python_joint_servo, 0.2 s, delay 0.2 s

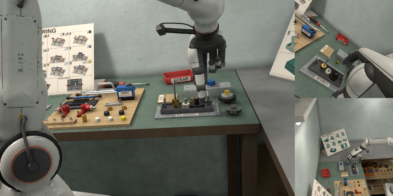R joints 42 5 108 25 58 -91, 535 -264 87, 2 0 -100, 98 19 2, 110, tips 22 2 177, 34 132 178, 9 134 178, -14 57 94, -31 55 85. Torso joints 409. Base. Camera -377 -433 400, 88 33 -34, 32 -94 -11
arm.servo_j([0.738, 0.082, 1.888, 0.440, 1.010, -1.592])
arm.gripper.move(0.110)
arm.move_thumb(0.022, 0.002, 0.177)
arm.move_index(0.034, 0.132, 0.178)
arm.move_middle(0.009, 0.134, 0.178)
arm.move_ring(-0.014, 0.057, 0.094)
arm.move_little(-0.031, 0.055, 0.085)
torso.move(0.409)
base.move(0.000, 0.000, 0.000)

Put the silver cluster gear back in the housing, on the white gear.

arm.servo_j([0.876, 0.220, 1.678, 0.372, 1.178, -1.707])
arm.gripper.move(0.074)
arm.move_thumb(0.022, 0.020, 0.177)
arm.move_index(0.034, 0.113, 0.178)
arm.move_middle(0.009, 0.115, 0.178)
arm.move_ring(-0.014, 0.057, 0.093)
arm.move_little(-0.030, 0.055, 0.085)
